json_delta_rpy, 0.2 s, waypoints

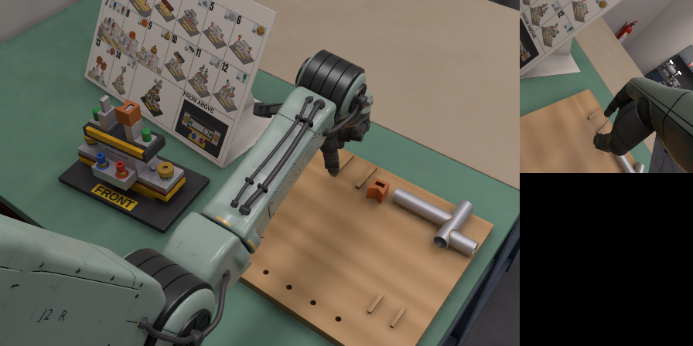R 721 -126 120, 1 -11 -99, 99 11 0, 25, tips 19 26 149, 19 86 150, 8 53 89, -13 48 80. Base. Camera 15 -265 819, 64 25 -73, 36 -93 -1

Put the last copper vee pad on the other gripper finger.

{"arm": {"position": {"x": 11.4, "y": -38.2, "z": -16.9}, "rotation": {"roll": -3.1, "pitch": -0.6, "yaw": -8.5}, "thumb": {"thumb_x": 0.2, "thumb_y": 0.6, "thumb_z": 0.0}, "index": {"index_x": 0.6, "index_y": -0.2, "index_z": -0.1}, "middle": {"middle_x": -0.1, "middle_y": 0.0, "middle_z": 0.1}, "ring": {"ring_x": 0.0, "ring_y": 0.0, "ring_z": 0.1}}}
